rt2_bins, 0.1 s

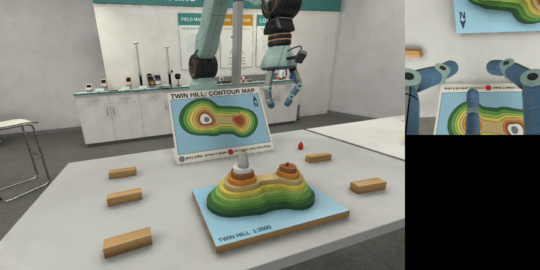R 517 64 1043, 1 0 -100, -54 -84 0, 42, tips 0 -29 146, 25 14 147, -25 15 147. Base. Camera 1024 -304 1128, -92 25 -28, 28 96 -5

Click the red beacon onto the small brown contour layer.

0 115 146 125 128 128 139 180 128 128 128 128 128 128 128 128 128 128 128 128
